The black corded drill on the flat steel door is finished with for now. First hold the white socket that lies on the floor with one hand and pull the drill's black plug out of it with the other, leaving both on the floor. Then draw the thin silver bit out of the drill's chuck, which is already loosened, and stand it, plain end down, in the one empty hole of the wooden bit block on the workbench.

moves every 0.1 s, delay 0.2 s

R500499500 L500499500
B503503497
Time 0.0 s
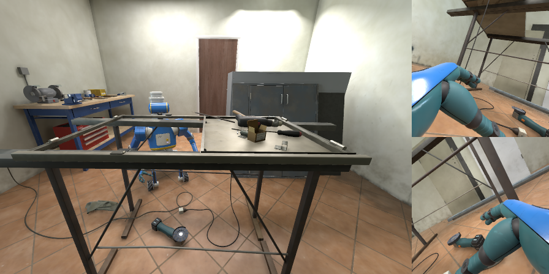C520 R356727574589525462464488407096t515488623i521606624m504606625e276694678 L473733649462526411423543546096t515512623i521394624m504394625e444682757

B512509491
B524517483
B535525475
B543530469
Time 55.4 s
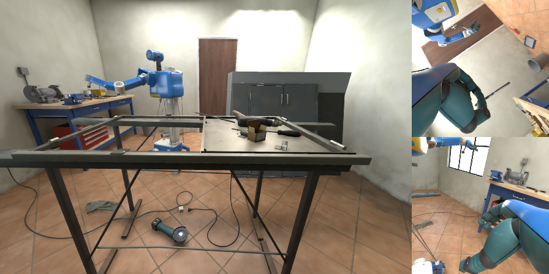C520 R335573850498582442410473465076t515501624i521592625m504592625e390470901 L190506714440522577420495440000t518462606i519448608m507455563e276514663

B538505480
B544506477
B548507475
B553507472
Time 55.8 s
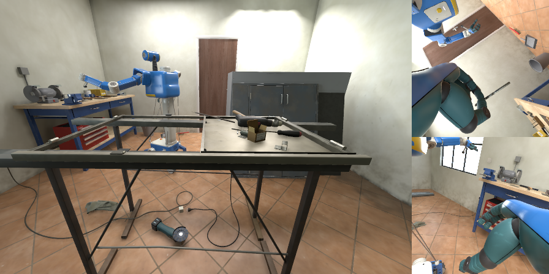C520 R325573855495581442408473470076t515501624i521592625m504592625e383470903 L173506729445523580417495444000t518462606i519448608m507455563e257514671

B557507469
B562508467
B564508466
B567508464
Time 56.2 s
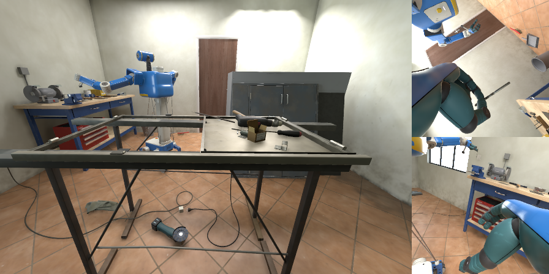C520 R309573864490582443406473478076t515501624i521592625m504592625e372470906 L147506751452523585412495452000t518462606i519448608m507455563e227514686

B569509463
B570509463
B572509462
B573509461
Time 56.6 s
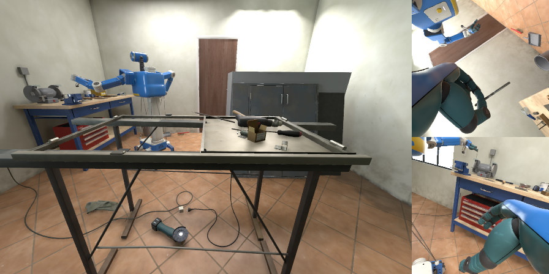C520 R291573877484582444404473488076t515501624i521592625m504592625e359470912 L117506782462523590408495462000t518462606i519448608m507455563e191514708

B574509461
B573509461
B572509461
B571509463
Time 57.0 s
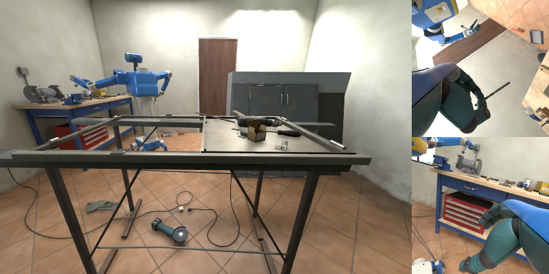C520 R273573893478582447404473500076t515501624i521592625m504592625e345470920 L089507819472523593404495473000t518462606i519448608m507455563e155514737

B569508464
B566508465
B563508466
B560508467
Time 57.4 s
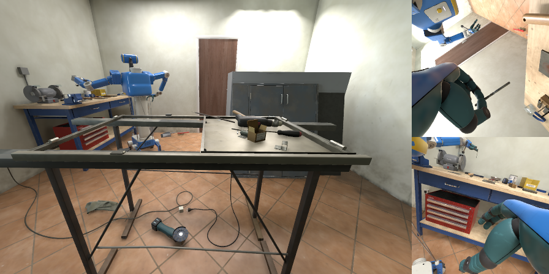C520 R258573910472582449404473510076t515501624i521592625m504592625e332470929 L067507858483523596401495484000t518462606i519448608m507455563e122514769

B556507470
B551507473
B547506475
B542506478
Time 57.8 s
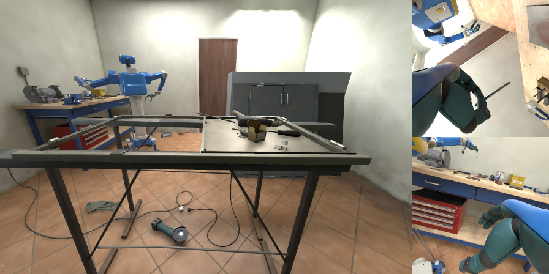C520 R247573926467582452406473520076t515501624i521592625m504592625e323470938 L052507892492523597400495493000t518462606i519448608m507455563e098514799

B537505481
B532505483
B525503486
B519503489
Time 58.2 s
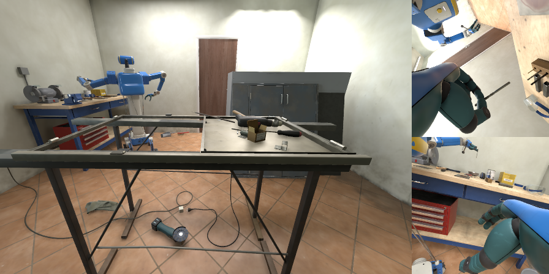C520 R241573937464581454407473526076t515501624i521592625m504592625e316470945 L044507916499523597400495500000t518462606i519448608m507455563e082514821

B513502493
B507501497
hold
hold
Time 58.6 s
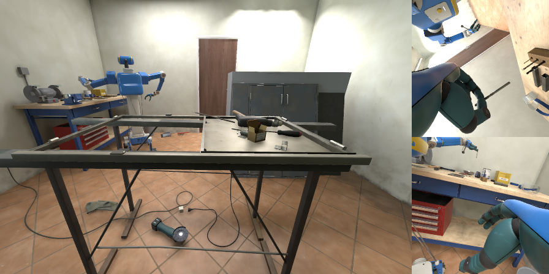C520 R238573943463581455408473528076t515501624i521592625m504592625e313470948 L041507927501523597400495503000t518462606i519448608m507455563e075514833

hold
hold
hold
L504507507500501500500
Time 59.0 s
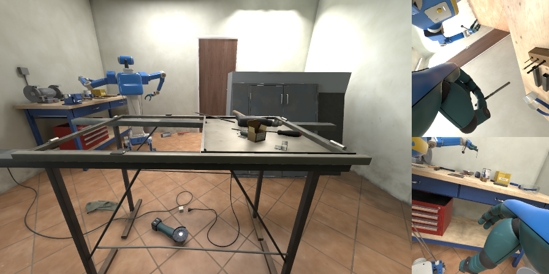C520 R238573942463581456408473528076t515501624i521592625m504592625e313470948 L041506926501523597400495502000t518462606i519448608m507455563e075514833

L508516514500502500500
L512525523500504500500
L514532529499505500500
L514534531499505499500
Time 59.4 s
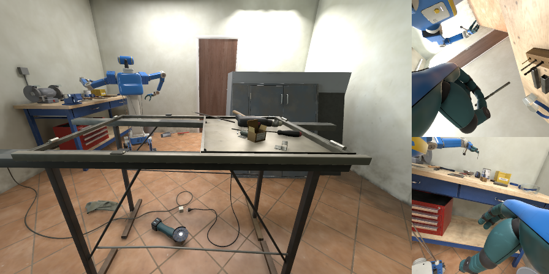C520 R238573942463581456408473528076t515501624i521592625m504592625e313470948 L043511931503523597400495505000t518462606i519448608m507455563e075516835

L514533529499505499500
L511530523
L508528517500502500500
L505526513
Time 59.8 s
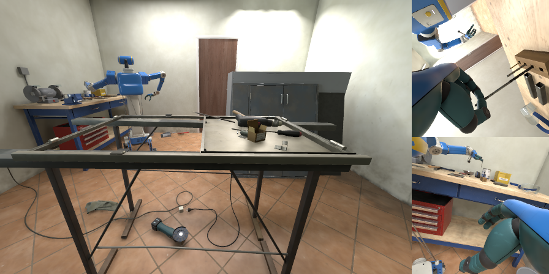C520 R238573943463581456408473528076t515501624i521592625m504592625e313470948 L049526943511524596401496512000t518462606i519449608m507455563e076522845

L503524510
L502520507
L501514505
L501506502
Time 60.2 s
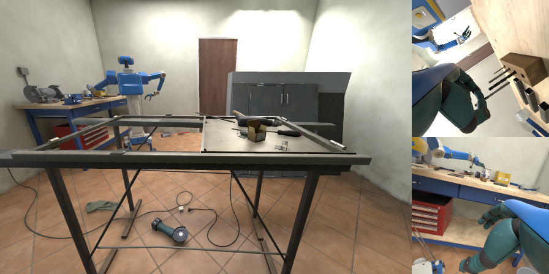C520 R238573943463581456408473528076t515501624i521592625m504592625e313470948 L050538949512524596401496514000t518462606i519449608m507455563e078526851

hold
hold
hold
L501501500499500502500
L501505501498500502500
